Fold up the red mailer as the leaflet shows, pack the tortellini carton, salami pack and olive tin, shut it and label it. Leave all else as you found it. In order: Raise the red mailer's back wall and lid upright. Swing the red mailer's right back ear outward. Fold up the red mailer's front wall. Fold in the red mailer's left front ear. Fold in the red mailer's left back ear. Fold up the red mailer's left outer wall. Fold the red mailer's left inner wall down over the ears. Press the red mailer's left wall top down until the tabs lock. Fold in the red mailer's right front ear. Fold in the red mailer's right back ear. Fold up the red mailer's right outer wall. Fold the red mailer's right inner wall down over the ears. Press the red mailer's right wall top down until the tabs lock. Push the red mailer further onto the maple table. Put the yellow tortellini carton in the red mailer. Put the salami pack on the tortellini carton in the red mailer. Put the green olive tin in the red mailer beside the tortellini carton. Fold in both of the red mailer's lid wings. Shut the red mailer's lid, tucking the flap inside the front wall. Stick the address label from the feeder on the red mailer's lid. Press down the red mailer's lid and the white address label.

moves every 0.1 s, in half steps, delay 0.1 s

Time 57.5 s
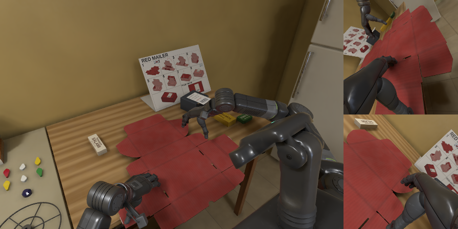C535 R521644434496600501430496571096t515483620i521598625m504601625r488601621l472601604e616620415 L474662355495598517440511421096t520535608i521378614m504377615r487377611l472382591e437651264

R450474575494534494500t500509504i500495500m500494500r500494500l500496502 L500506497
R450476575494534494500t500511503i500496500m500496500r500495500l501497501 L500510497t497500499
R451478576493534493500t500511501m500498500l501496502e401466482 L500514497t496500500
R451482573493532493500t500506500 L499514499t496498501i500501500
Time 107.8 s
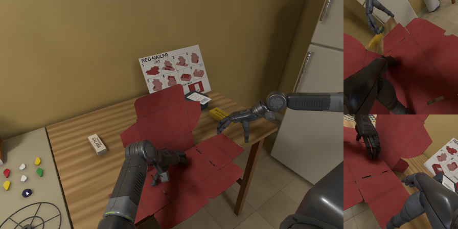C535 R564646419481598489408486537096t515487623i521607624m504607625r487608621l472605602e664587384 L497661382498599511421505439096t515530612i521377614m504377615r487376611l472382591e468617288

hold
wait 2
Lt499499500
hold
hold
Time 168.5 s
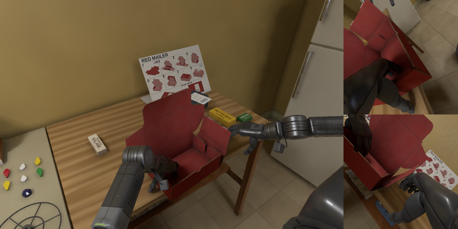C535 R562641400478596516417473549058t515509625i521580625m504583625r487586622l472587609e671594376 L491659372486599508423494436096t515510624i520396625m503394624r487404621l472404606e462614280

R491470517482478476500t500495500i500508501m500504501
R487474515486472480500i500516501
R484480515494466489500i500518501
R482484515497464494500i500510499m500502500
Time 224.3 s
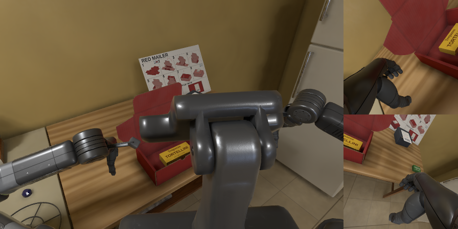C535 R581626387501600493481507598074t515502624i522591625m504591625r487592622l473592608e645596319 L446633369499600507508507401061t515491625i521415625m504415625r487414621l472412609e379600304

L433500535500538500500
L436498572499536499500
L436500589500536500500
L441500592500538500500
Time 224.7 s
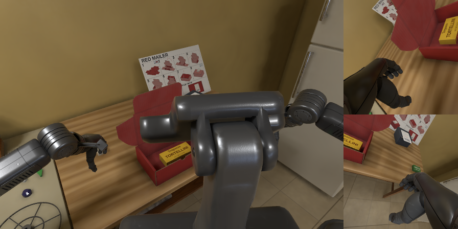C535 R581626387501600493481507598074t515502624i522591625m504591625r487592622l473592608e645596319 L432633382501600506481506402061t515491625i521415625m504415625r487414621l472412609e377601295

L449500585501538501500
L453502580503538500500
L459504572503538500500
L461506566501540501500e518504558
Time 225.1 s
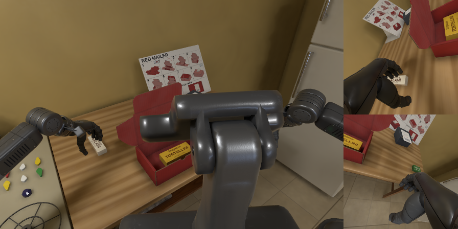C535 R581626387501600493481507598074t515502624i522591625m504591625r487592622l473592608e645596319 L422634399504600506455507411061t515491625i521415625m504415625r487414621l472412609e380603305

L463506565501540501500
L466504562501538501500
L467506563501538501500
L468506562501538501500
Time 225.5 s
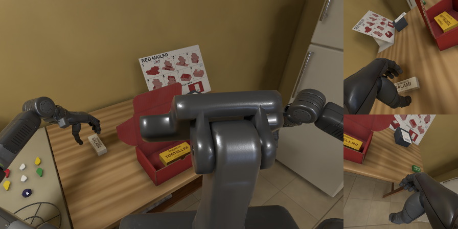C535 R581626387501600493481507598074t515502624i522591625m504591625r487592622l473592608e645596319 L415635413505600505431507428061t515491625i521415625m504415625r487414621l472412609e386604321

L470504555501536501500
L481502532501522501500
L493500510
hold
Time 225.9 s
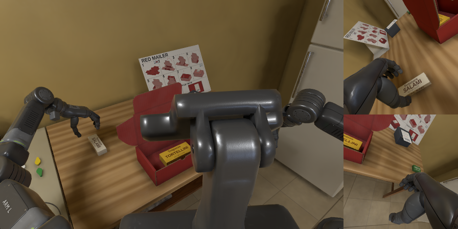C535 R581626388501600493481507598074t515502624i522591625m504591625r487592622l473592608e645596319 L411637421506600504420507441061t515491625i521415625m504415625r487414621l472412609e394604333

hold
L499498499500500500500
hold
L506514503
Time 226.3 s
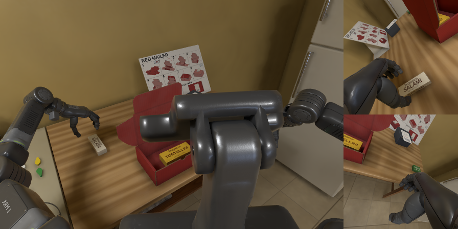C535 R581626387501600493481507598074t515502624i522591625m504591625r487592622l473592608e645596319 L411637421506600504420507441061t515491625i521415625m504415625r487414621l472412609e394604333

L515542510
L520558511
L515556510500498500500
L511550506
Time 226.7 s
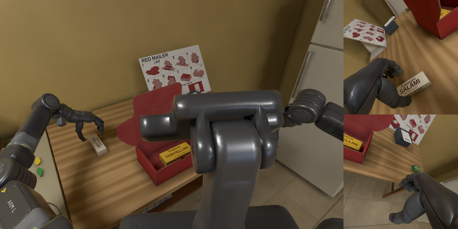C535 R581626387501600493481507598074t515502624i522591625m504591625r487592622l473592608e645596319 L414647424506600504420507441061t515491625i521415625m504415625r487414621l472412609e396609334

L507544501
L503540500e501512499
L501540499
L499530499
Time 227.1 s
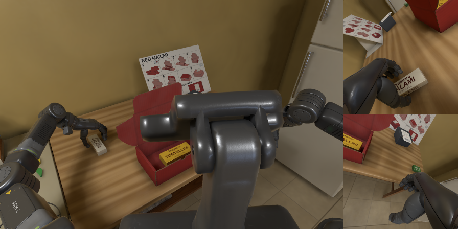C535 R581626387501600493481507598074t515502624i522591625m504591625r487592622l473592608e645596319 L415657424506600504420507440061t515491625i521415625m504415625r487414621l472412609e396612334

L500514497
hold
hold
hold
Lt500495500i500505500m500505500r500505500l500505500
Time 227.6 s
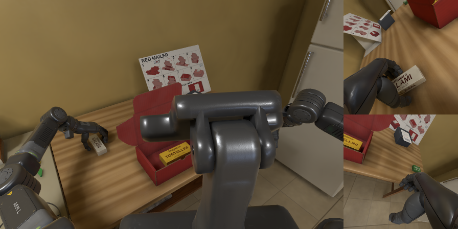C535 R581626387501600493481507598074t515502624i522591625m504591625r487592622l473592608e645596319 L415659424506600504420507440061t515491625i521415625m504415625r487414621l472412609e396613334

hold
Li500505500m500505500r500505500
Lt500496500i500505500m500505500r500505500l500504500
Lt500496500i500505500m500505500r500505500l500504500
